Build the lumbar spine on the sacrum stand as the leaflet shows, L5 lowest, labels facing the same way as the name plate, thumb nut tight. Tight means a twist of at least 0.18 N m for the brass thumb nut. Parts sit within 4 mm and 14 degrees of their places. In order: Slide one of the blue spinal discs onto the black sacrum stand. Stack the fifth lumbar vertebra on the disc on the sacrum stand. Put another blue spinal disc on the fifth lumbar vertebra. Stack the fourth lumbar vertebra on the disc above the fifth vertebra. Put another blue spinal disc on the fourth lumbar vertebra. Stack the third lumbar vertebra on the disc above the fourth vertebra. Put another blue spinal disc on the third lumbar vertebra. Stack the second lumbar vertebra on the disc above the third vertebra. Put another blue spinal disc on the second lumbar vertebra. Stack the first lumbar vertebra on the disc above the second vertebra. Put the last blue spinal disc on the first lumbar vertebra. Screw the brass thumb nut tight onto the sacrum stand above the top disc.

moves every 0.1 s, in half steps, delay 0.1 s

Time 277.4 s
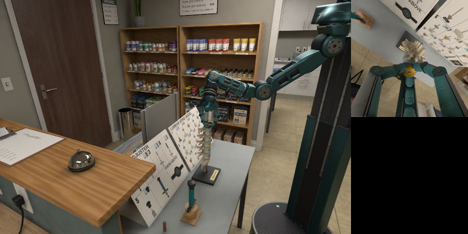C522 R538617501500600500543500590022t500482651i516509652m482511652e609577510

R504498499500528500500i472488482m530485480
R504498499500512500500t500519490m526485482
Rm524486484
hold
Rt500515493i479488487m518489489
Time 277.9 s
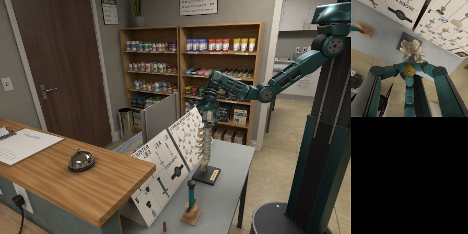C522 R538617501499600501553500585021t500481651i517510652m484509651e611579510

Rt500505498i492496496m507496497
Rt500499500i501500500m499500500
Rt500499500i501501500
R500500500t500499500i502501500m498501500
Rt500498500i502501500m498501500
Rt500495500i505503500m495503500
Rt500493501i506503500m495503501
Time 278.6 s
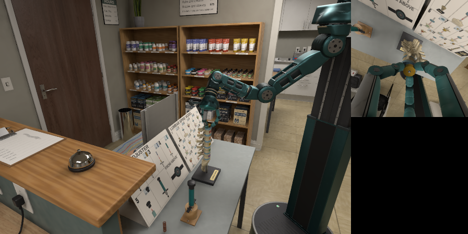C522 R538617501500600500554500584029t500477651i520512653m481511651e611579510

Rt500496501
Rm497502501
R499498498
R499488498t500499500
R502474499
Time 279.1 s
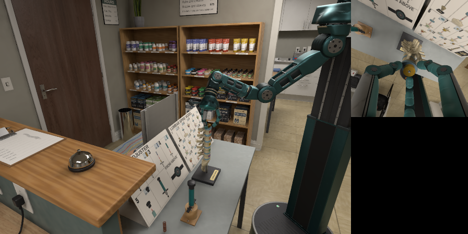C522 R538617500500600500554500584039t500472652i524514653m476514652e611578510

R513456502
R526446501
R549450501
R568464501
R577478502
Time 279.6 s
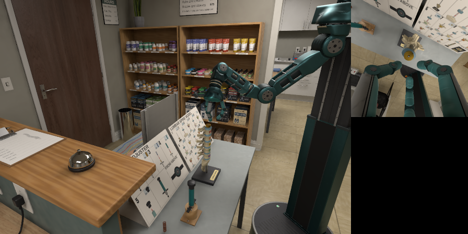C522 R547605501499600500554500584040t500471652i525514653m476514652e613582510

R573488502
R556496503
R541500502
R522500501
hold
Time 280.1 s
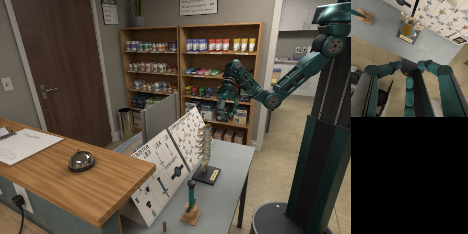C522 R561603501499600500554500584040t500471652i525514653m476514652e621588510

hold
hold
hold
hold
hold
